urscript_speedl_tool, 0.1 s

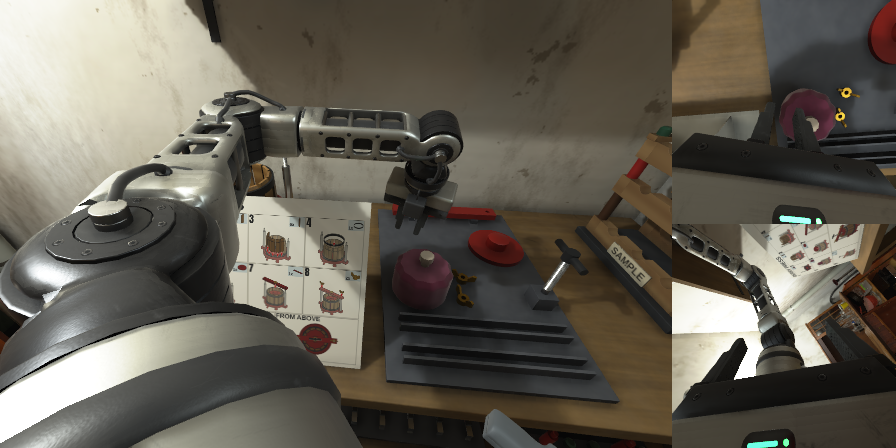R 75 250 34, -73 -11 68, -41 86 -30, 110. L 147 351 448, 1 96 27, 91 10 -40, 27. Base. Head 57 38. Camera 523, 0 61 79, 100 0 0

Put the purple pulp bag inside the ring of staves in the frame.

speedl(in_tool([0.000, 0.000, 0.000, 0.00, 0.00, 0.00]), a=5) # right
rq_move(0) # right
speedl(in_tool([-0.076, 0.128, 0.020, -0.04, 0.07, -0.81]), a=5) # left
rq_move(193) # left
set_base([0.000, 0.000, 0.00])
set_head([0.00, 0.00])
